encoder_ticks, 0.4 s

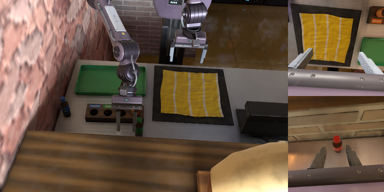R joints 102 29 -118 65 -38 -9 -51, 784 -213 140, 71 2 -71, 2 -100 0, 46. L joints 135 3 -123 81 -68 48 165, 512 5 258, 0 0 -100, 0 -100 0, 110. Torso joints 771. Base. Camera 1371 -138 991, -66 -2 -75, -5 100 3
3208,2374,701,2789,1620,1945,1463,46,3582,2076,646,2972,1279,2599,3924,110,771,0,0,2048

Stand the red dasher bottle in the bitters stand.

3190,2343,702,2721,1630,1973,1447,46,3582,2076,646,2972,1278,2599,3925,110,771,0,0,2048
